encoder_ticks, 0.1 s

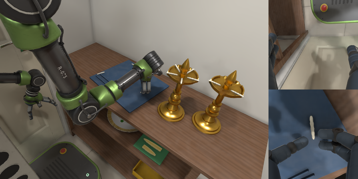R joints 12 4 101 34 -84 122, 526 -253 853, 0 0 -100, -66 -75 0, 16, tips 0 -17 130, 12 16 131, -12 16 131. L joints -10 -35 100 0 -95 0, 159 206 654, 17 -3 -98, -97 17 -17, 126, tips 0 75 145, 12 -74 147, -12 -74 147. Torso joints 652. Base. Camera -74 -597 1466, 62 42 -67, 61 -79 7
2185,2098,3196,2437,1092,3441,16,0,-17,130,12,16,131,-12,16,131,1932,1650,3188,2050,965,2049,126,0,75,145,12,-74,147,-12,-74,147,652,0,0,2048

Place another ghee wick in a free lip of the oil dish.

2186,2094,3165,2441,1117,3416,17,0,-17,130,12,16,131,-12,16,131,1932,1650,3187,2050,965,2049,126,0,75,145,12,-74,147,-12,-74,147,652,0,0,2048
